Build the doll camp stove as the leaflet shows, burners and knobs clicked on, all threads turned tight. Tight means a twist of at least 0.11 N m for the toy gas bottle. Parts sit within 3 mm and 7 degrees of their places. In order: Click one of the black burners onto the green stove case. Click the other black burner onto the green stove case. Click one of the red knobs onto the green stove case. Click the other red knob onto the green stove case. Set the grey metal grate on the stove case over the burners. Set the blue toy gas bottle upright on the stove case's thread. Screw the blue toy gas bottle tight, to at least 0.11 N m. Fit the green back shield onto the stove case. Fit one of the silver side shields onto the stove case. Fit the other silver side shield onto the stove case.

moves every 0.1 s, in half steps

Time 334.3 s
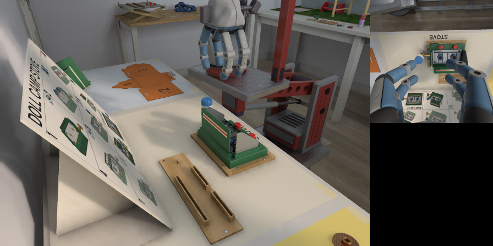C531 R521550398500600500542500409059t518462646i518537646m482538646r482462646e535436476

hold
hold
hold
hold
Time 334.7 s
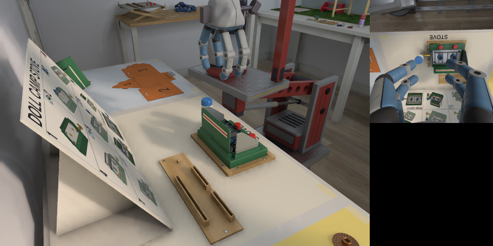C531 R521550398500600500542500409059t518462646i518537646m482538646r482462646e535436476

hold
hold
hold
hold
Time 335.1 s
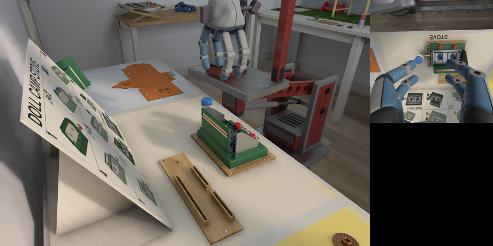C531 R521550398500600500542500409059t518462646i518537646m482538646r482462646e535436476

hold
hold
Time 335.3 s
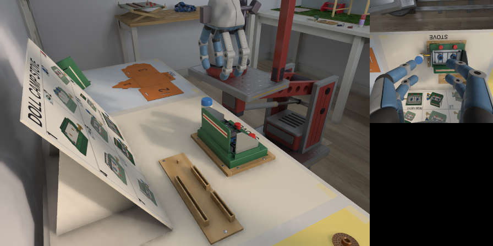C531 R521550398500600500542500409059t518462646i518537646m482538646r482462646e535436476

hold
hold
hold
hold
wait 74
done
